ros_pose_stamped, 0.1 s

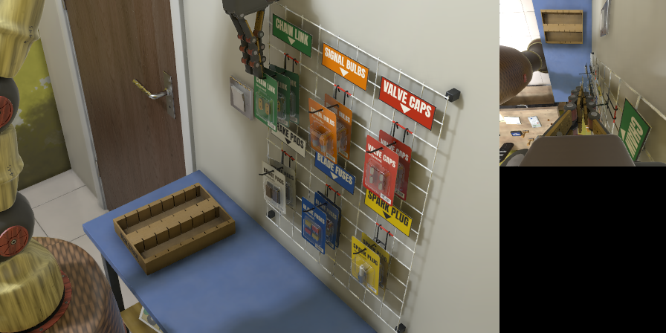R 581 202 569, 5 -17 -98, 97 24 0, 0. Base. Camera 133 -851 1249, 29 71 -64, 92 -39 -1
pose: {position: {x: 0.5809, y: 0.2016, z: 0.5694}, orientation: {x: 0.612, y: 0.786, z: -0.052, w: 0.070}}
gripper: {position: 0.0002}
base: {forward: 0.0000, left: 0.0000, turn_left: 0.000}

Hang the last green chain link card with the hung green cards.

pose: {position: {x: 0.5868, y: 0.2025, z: 0.5685}, orientation: {x: 0.613, y: 0.785, z: -0.046, w: 0.077}}
gripper: {position: 0.0000}
base: {forward: 0.0002, left: -0.0001, turn_left: 0.000}
